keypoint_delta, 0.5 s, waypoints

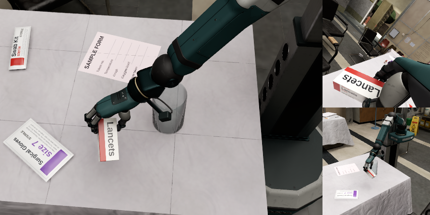R -132 808 417, -24 96 -12, -95 -26 -18, 42, tips 15 18 124, 20 75 125, 4 76 125. Camera 986, 1 86 51, 100 -1 0

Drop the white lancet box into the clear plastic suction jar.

R598448510415470591463474557t503538487i500473492m501486496
